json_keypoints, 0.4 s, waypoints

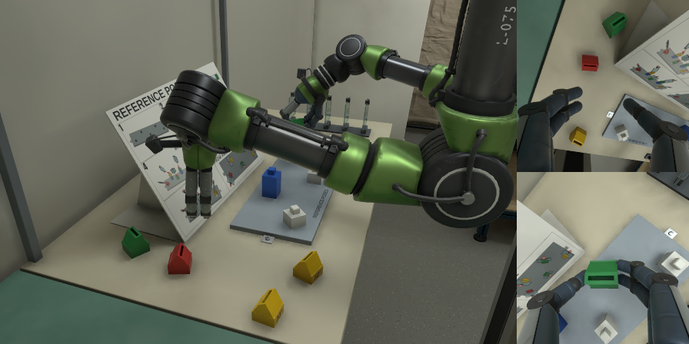R 476 -267 115, 41 -14 -90, -57 -81 -14, 34, tips 0 -25 144, 12 26 146, -12 27 146. L 467 201 151, 15 -14 -98, 45 -87 20, 58, tips 0 38 145, 12 -37 146, -12 -37 147. Base. Camera 81 751 550, 39 -79 -47, -90 -44 0
{"right": {"points": [426.3, -250.4, 223.5, 491.0, -244.6, 119.0, 460.2, -288.7, 111.6], "thumb": [0.0, -24.9, 144.1], "index": [11.5, 26.1, 146.0], "middle": [-11.5, 26.7, 146.2]}, "left": {"points": [448.5, 218.3, 268.7, 484.4, 167.5, 159.0, 449.2, 234.9, 143.7], "thumb": [0.0, 37.9, 145.2], "index": [11.5, -36.7, 146.3], "middle": [-11.5, -36.8, 146.6]}, "base": [0.0, 0.0, 0.000]}

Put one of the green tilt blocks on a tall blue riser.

{"right": {"points": [426.6, -248.0, 211.7, 487.0, -250.6, 106.2, 464.4, -282.2, 101.3], "thumb": [0.0, -6.8, 138.1], "index": [11.5, 9.1, 141.0], "middle": [-11.5, 9.6, 141.2]}, "left": {"points": [448.4, 218.4, 268.7, 484.6, 167.2, 159.1, 448.9, 235.4, 143.6], "thumb": [0.0, 38.2, 145.2], "index": [11.5, -37.0, 146.3], "middle": [-11.5, -37.5, 145.9]}}
